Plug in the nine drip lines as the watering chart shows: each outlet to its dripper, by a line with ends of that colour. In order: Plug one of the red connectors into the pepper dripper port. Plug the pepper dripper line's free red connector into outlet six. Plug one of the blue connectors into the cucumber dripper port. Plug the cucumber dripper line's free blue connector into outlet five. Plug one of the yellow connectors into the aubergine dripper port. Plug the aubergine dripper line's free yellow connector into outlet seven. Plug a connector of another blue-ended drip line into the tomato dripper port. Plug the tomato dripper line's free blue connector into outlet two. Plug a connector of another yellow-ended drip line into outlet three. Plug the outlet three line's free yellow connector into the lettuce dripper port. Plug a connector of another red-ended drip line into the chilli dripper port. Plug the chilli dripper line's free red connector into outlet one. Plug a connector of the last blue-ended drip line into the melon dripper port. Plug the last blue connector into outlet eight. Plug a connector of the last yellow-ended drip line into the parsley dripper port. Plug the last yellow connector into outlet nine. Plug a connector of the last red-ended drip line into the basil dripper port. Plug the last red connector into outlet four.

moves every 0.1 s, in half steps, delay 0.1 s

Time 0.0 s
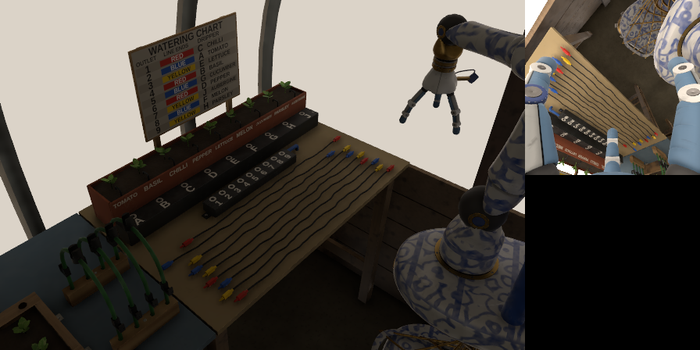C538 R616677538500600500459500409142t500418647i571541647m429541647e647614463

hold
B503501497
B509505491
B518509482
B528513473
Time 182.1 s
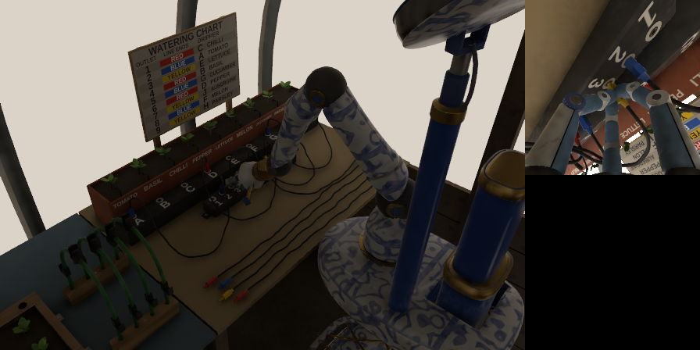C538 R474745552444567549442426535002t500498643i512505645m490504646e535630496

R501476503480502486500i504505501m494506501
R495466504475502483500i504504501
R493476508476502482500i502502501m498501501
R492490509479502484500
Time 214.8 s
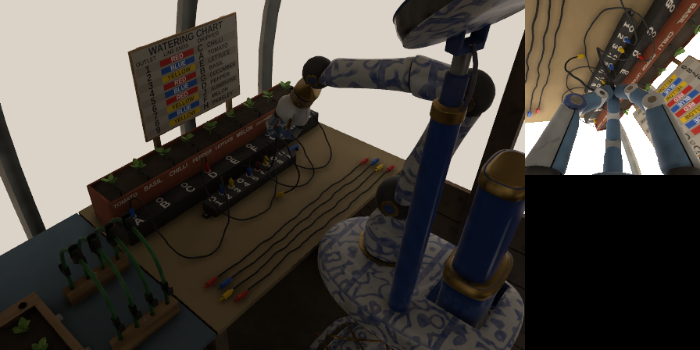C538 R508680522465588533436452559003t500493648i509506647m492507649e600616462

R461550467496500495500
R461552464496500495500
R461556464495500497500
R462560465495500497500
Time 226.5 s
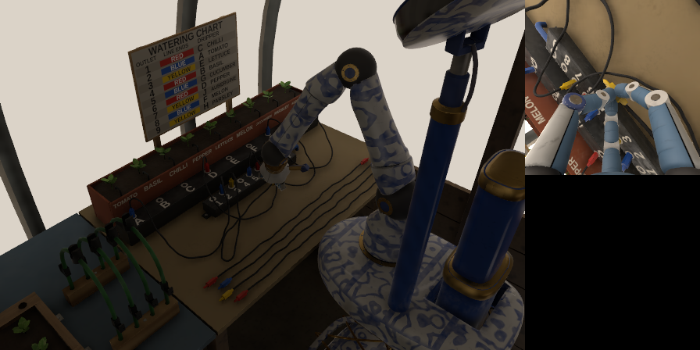C538 R506740552499583556447547429002t500497645i511505646m489504646e555623507

R466444536480520555500t500510494i484492490m517492489
R464446535479522557500i483491489m518492489
R463450537480524560500t500511493i482491488m519491488
R460456542477528561500t500512493i481490488m520490487
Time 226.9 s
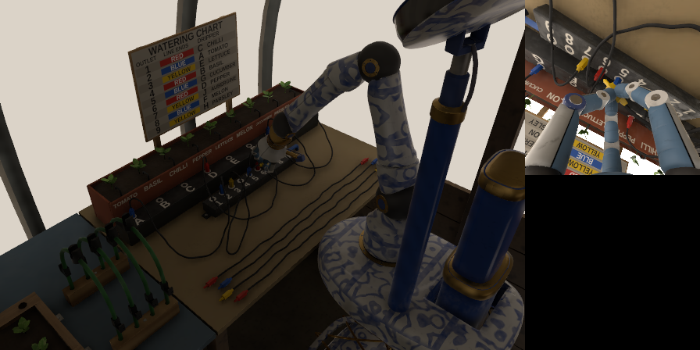C538 R497728560472585545424509436002t500497644i511505646m489504646e566618503

R457464543475530560500t500512492i480489486m521490486
R454470545475534557500
R450476543472536553500
R450486543470540549500
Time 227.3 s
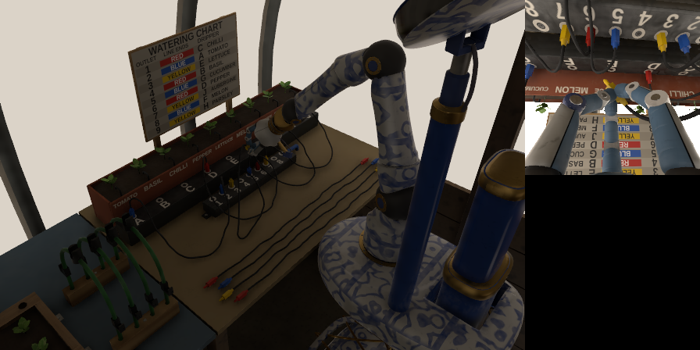C538 R487719569446574541417463459001t500498644i511505646m489504646e567619505

R453498542469542547500
R457514535466544543500
R465532529467546539500
R474552522468546532500
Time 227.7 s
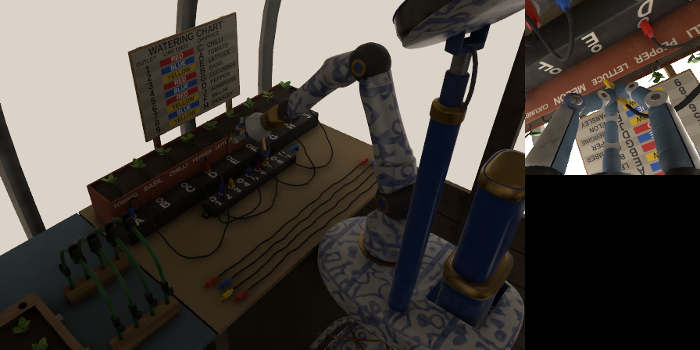C538 R476718578435563543430429498001t500498644i511505646m489504646e560623511

R478562515470544524500
R482560511476536514500
R486550508483528506500
R493532505488518500500
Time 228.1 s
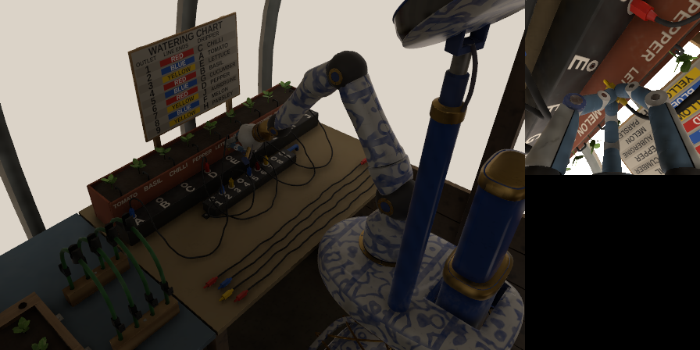C538 R471730583439561550449421534001t500498644i511505646m489504646e548630515

R496518502493510496500t500510494i482491488m519491488
R497508501t500507496i486493491m515493491
R498504499
hold
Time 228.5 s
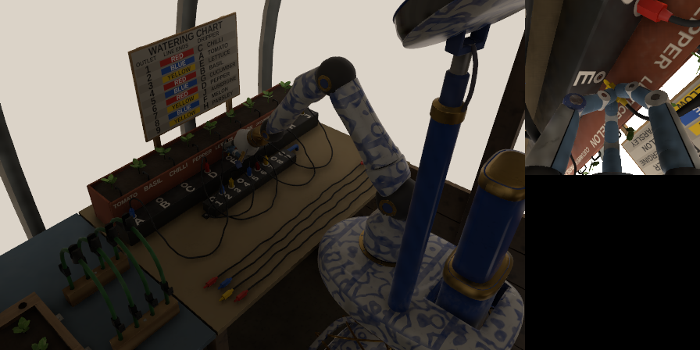C538 R470735584444565552452424544001t500498644i511505646m489504646e543632514

hold
R500500500498500496500
R502500501495500493500
R502500501495500493500
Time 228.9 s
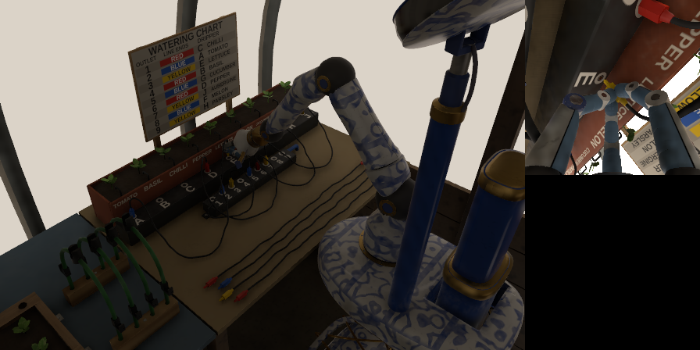C538 R470735584445566552452425544001t500498644i511505646m489504646e543633514

R502502501496500495500
R500506500498500496500
R500510500
R500512500
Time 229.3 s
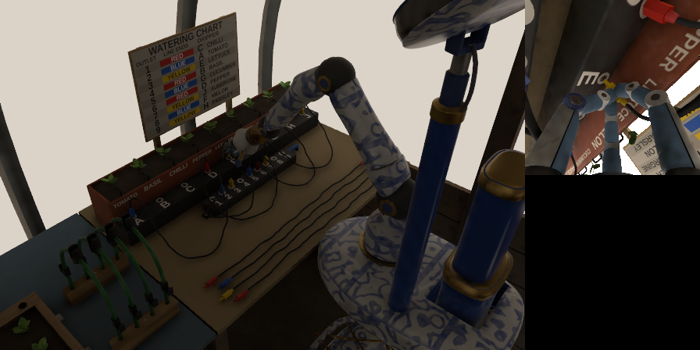C538 R470736584448569550448428546001t500498644i511505646m489504646e543633514

R501514498
R500514500i484492491m516493491
R500514500t500509495i482491489m518491489
Rt500510494i480490488m520490487
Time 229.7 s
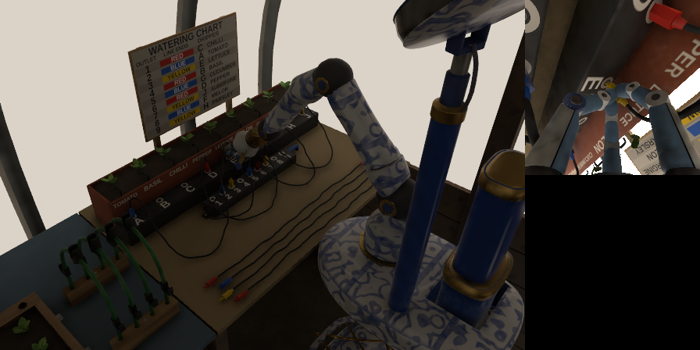C538 R470738584448569550448428546001t500498644i511505646m489505646e541634515

Rt500511493i479489486m521489486
hold
hold
R500502500t500508495i482490488m519490488
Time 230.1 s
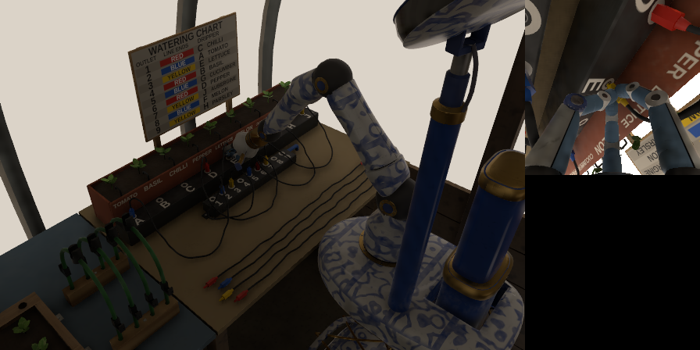C538 R470738583448569550448428546001t500499643i511506646m489505646e541634515

R500500500t500498499i490495494m510495494
R500496500495500497500t500487502i501501499m499502499
R502490501491500492500t500484503i504504501m495504501
R501478503487500486500t500484503i505505501m495506501
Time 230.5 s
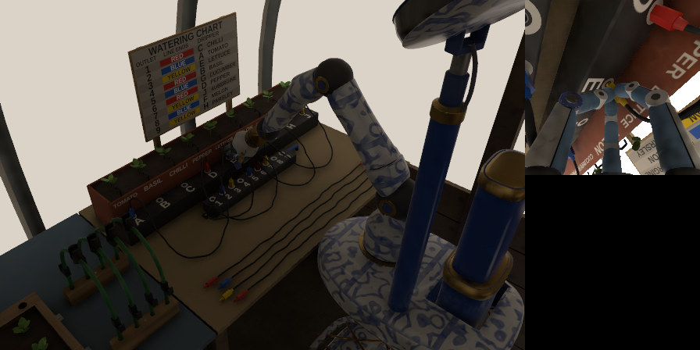C538 R470738583449572548447430548006t500492644i512505645m489504645e542634515

R498468503484500484500t500489502i504505501
R494478506482500483500t500496501i503505501m498502501
R492490509484500484500t500501500
Rt500503500
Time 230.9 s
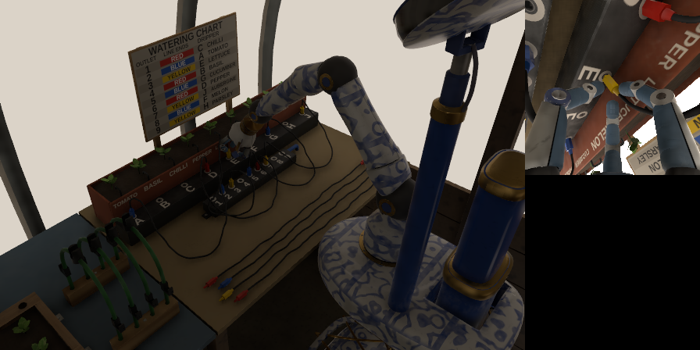C538 R470734584459583538439444556023t500479647i516510647m484510647e544633516

R499498502497502498500
hold
Ri500501500
Ri500500501
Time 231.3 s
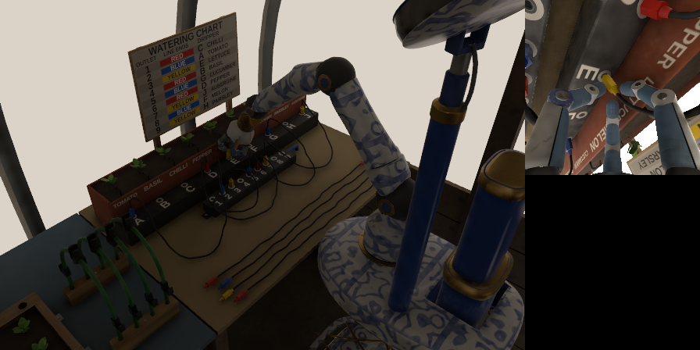C538 R469734585461585536438447558022t500482647i517511647m484510647e543634517

Ri494496499m507496498
Ri490494495m510494495
Ri490494495m510494495
Ri490494494m510494494
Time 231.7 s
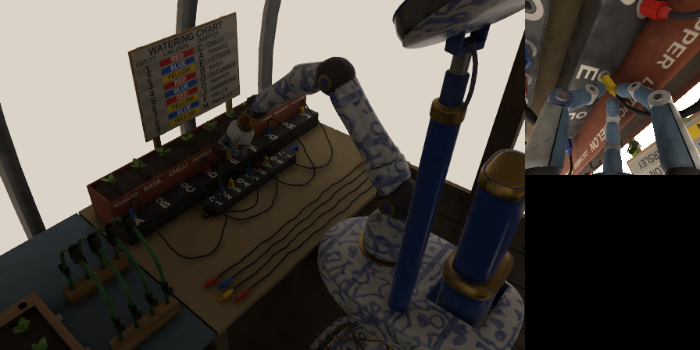C538 R469734585461585536438447558012t500482647i511507645m491506644e543634517

Ri490494494m509494494
R501500498i490495494m510495494
hold
Ri491497495m509497495
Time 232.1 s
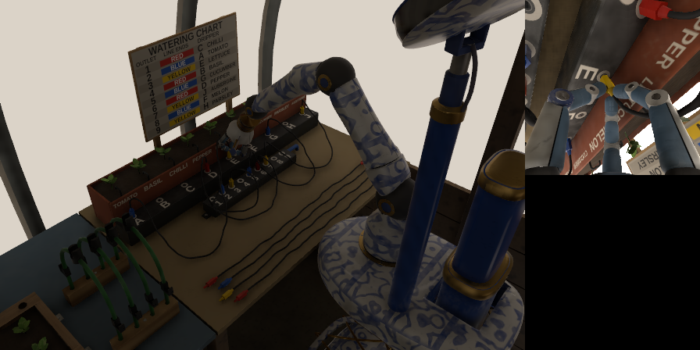C538 R469734585461584536438447558009t500482647i510504644m492503643e543634517

hold
hold
R500512500
R497524501
R498532499
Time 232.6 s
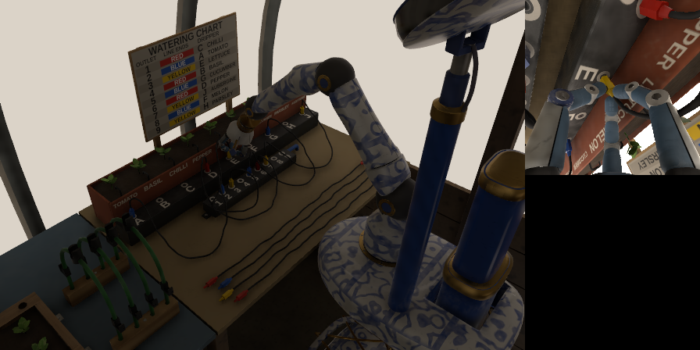C538 R469734585460584537439446558009t500482647i510504643m492503642e543634518

R501538498
R501534498
R502530497
R499530497i493495497m505496498
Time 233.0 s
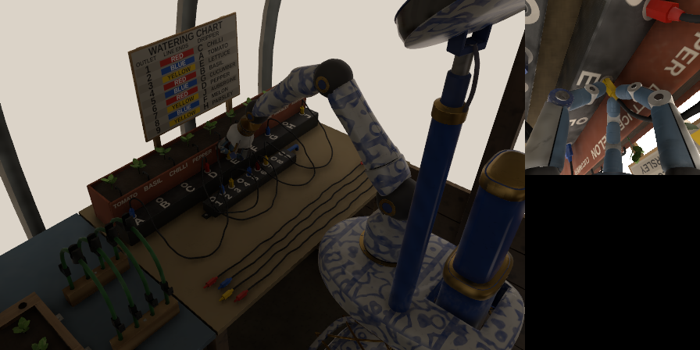C538 R469737585460584537439445557011t500482647i511507644m493506642e542636519

R498528499
R497528501
hold
R495528502
R495526502
R496516500
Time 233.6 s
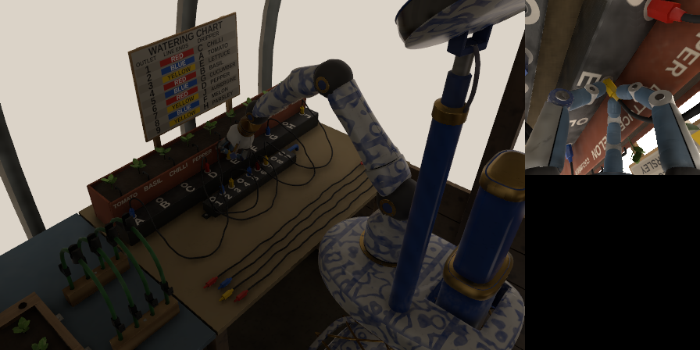C538 R469737585460583538439445557012t500482647i511507644m493507641e542636519

R498504499
R498492499
R498486499
R501488498i494498497
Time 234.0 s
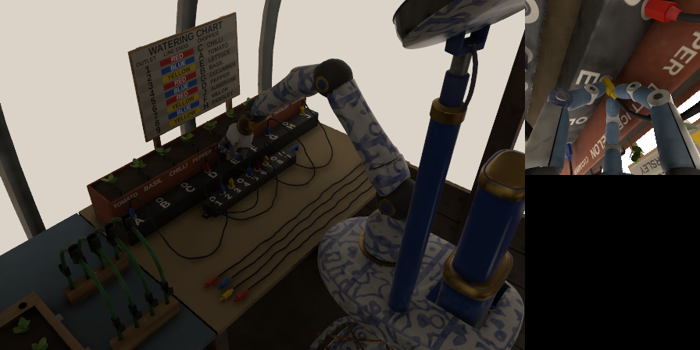C538 R468736585461584537438446558011t500482647i511505644m492504643e542636518

Rm505499498
R501494498i495499498
hold
Rm504499498
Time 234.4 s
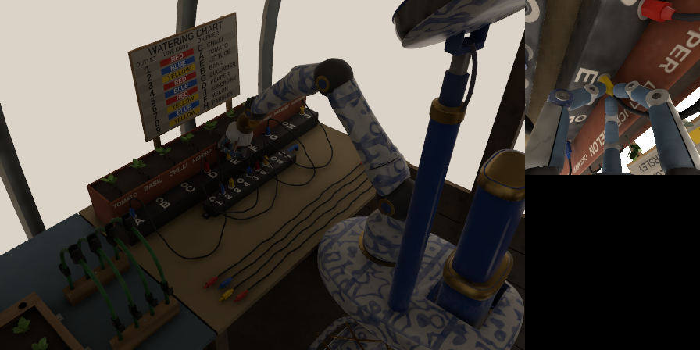C538 R468735585461585536438447558010t500482647i511503644m492503643e542635518

R500496500
R500498500t500496499i509509502m487510504
R500500500t500491499i516514502m480515504
R503502499t500489500i520517502m478515504
R502504497i517513500m489506501
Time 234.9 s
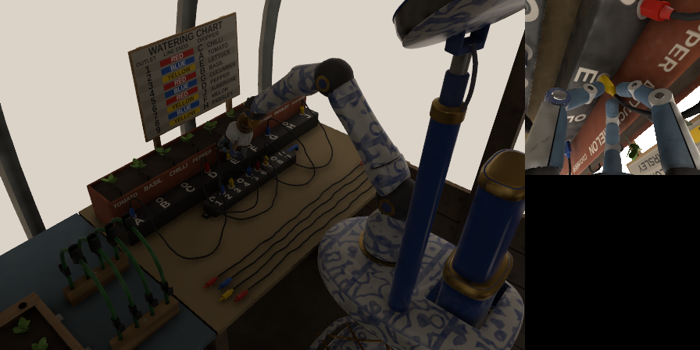C538 R468735585461585536438447558024t500478646i517509646m484510646e542635518

R504500493i512509500m497501500
R509494492
R518486480m502499500
R528478467497504501500i501501501
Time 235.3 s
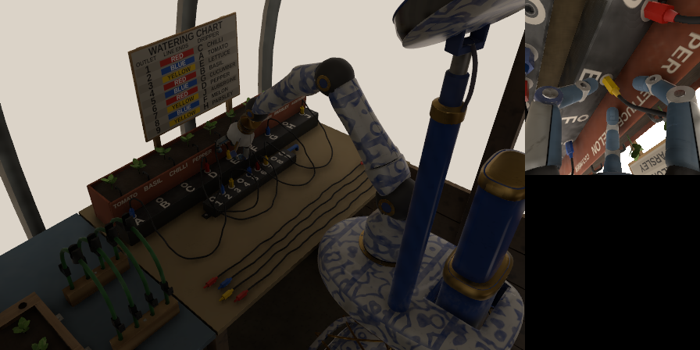C538 R470735584461585536438447558050t500470647i532520646m473516647e543634517

R537474452490510501500i499499501
R545472433481518501500i497498501
R549474417472530500500i496497500
R550476404462538502500i495496500
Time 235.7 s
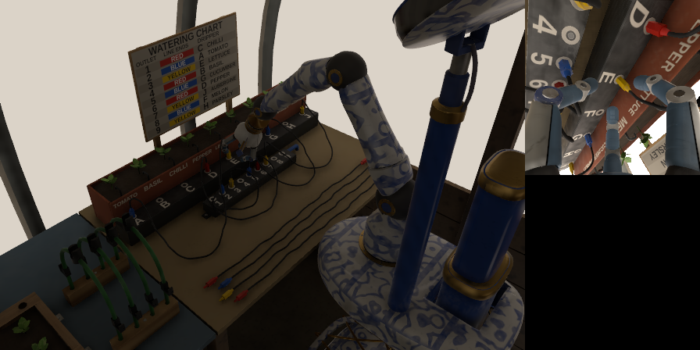C538 R478730574463587533444450566049t500470647i532520647m474515647e550626510

R548480396455542502500i495496500
R543484391450544504500
R531490389450544504500
R513500388450542504500
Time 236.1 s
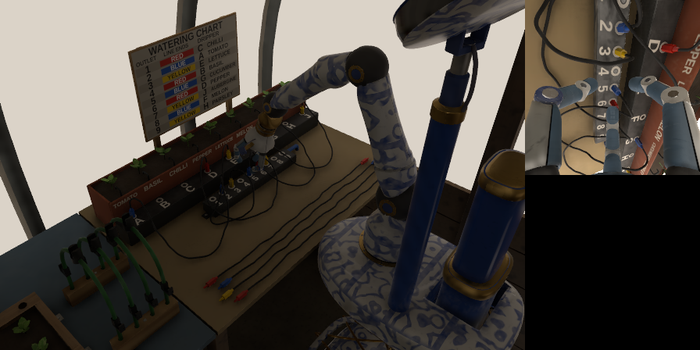C538 R488725551468593516470474592045t500470647i527516647m474515647e559619499

R491512387448540503500
R474520388448538503500
R463526387449536501500
R459528385449534496500
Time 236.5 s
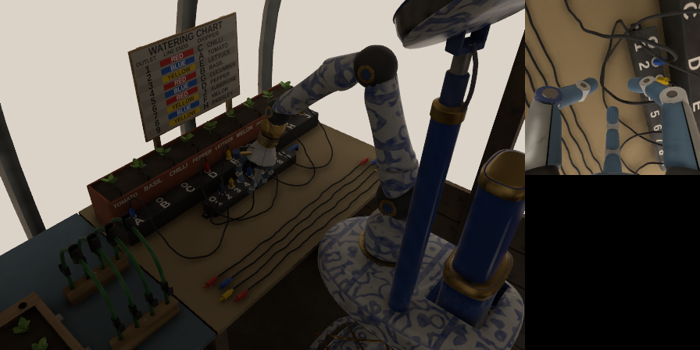C538 R487727525466594491500510599044t500470647i526516647m474515647e561618495

R457528386450536495500
R457528386449536492500
R458528387451536488500
R459530389453536485500
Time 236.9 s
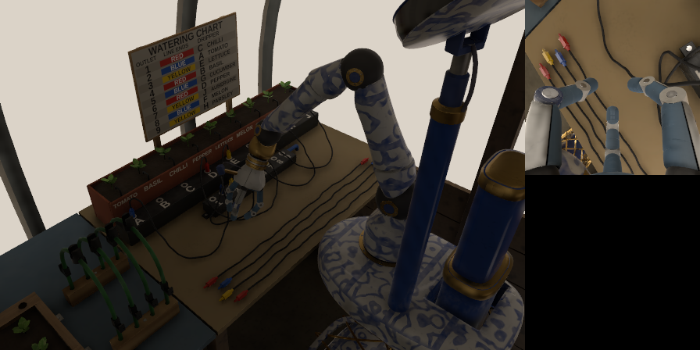C538 R478733499464587466528544585044t500470647i526516647m474515647e553621498

R461534395459536484500
R463540403465532485500
R468542418474524485500e451534518
R476540436483518486500
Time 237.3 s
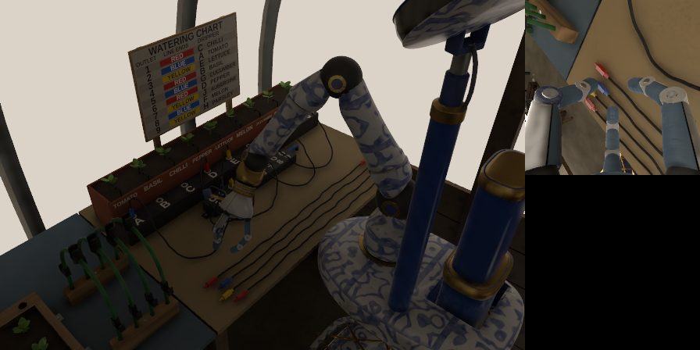C538 R470740476464579451553561559044t500470647i526516647m474515647e542627500

R483534453490514490500
R490524469494508494500
R494514483496504495500
hold
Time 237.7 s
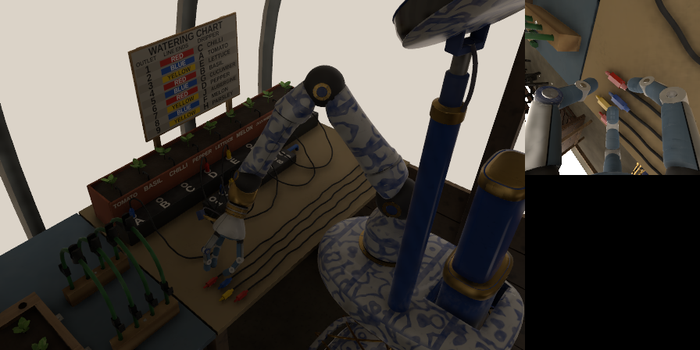C538 R466748465465578447564561547044t500470647i526516647m474515647e534632502

hold
hold
hold
R494504494500496500500t500503500i496497500m503498500
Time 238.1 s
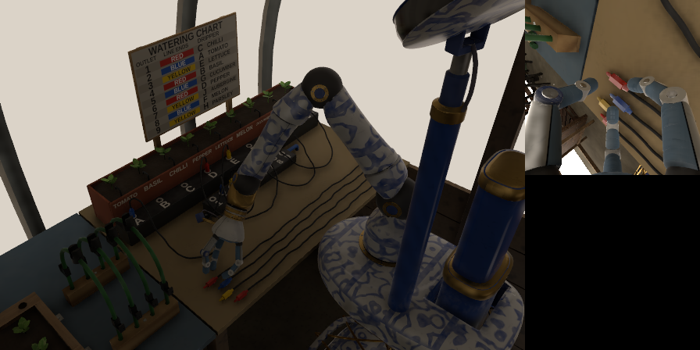C538 R465749464466578447565560546044t500470647i526516647m474515647e533633502

R487512490500492500500t500506500i494496500m505497500
R484520488500490500500
R487522490500492500500t500506500i494496499m505497500
R494520494t500505500i494496499m505497500
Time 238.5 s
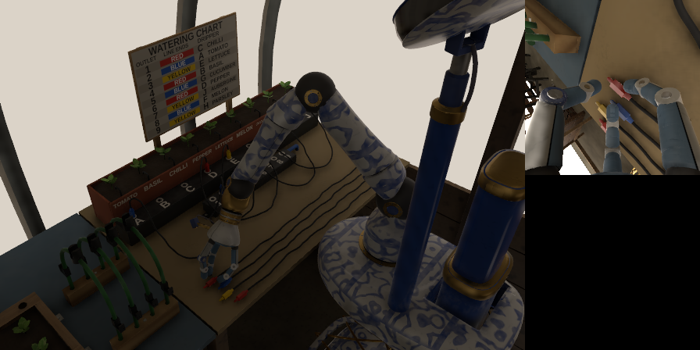C538 R463752462469578445562560550033t500476647i521512647m479513647e530636502

R498514499t500505500i494497500m505497500
R500508500t500505500i495497500m505497500
Rt500506500i495498500m504498500
Rt500505500i495498500m505498500
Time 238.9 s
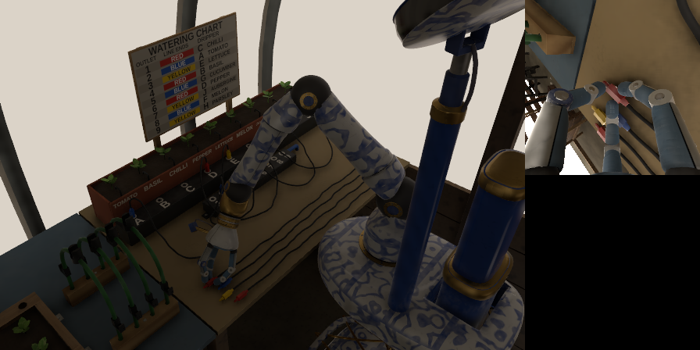C538 R462754462469578445562560550018t500482647i514508647m485508647e527639503

Rt500506500i495498500m505498500
Rt500505500i500501500m500501500
Rt500506499i500501499m500501499
Rt500506500
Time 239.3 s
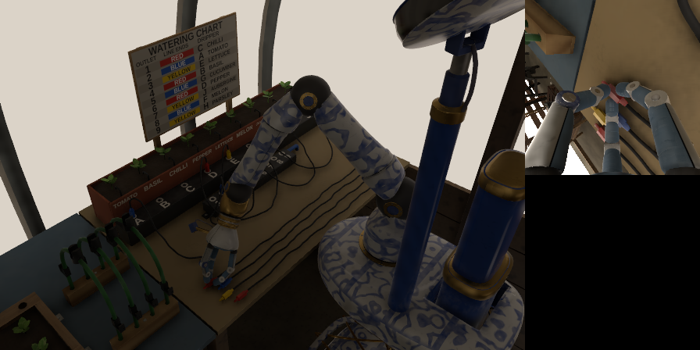C538 R462754462469578445562560550012t500489647i513507647m486507647e527639503

Rt500505500
Rt500500499i498500500m502500500
Rt500504497i492496496m508496496
hold
Rt500505498
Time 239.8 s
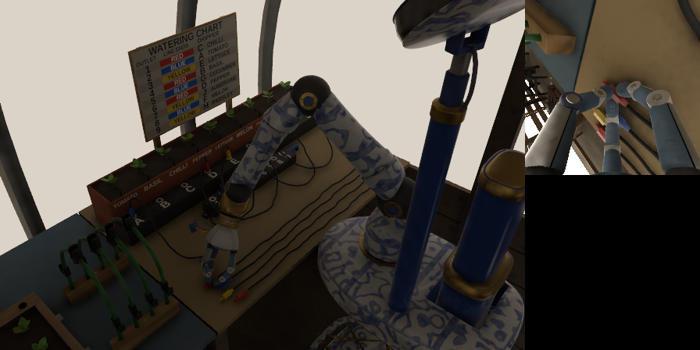C538 R462754462469578445562560550009t500492646i512507647m486507647e527639503

R500498500i495499498
R500492500m506498498
R501482503502498501500i494498498m507498498
R499464511507494504500i492497497m508497497
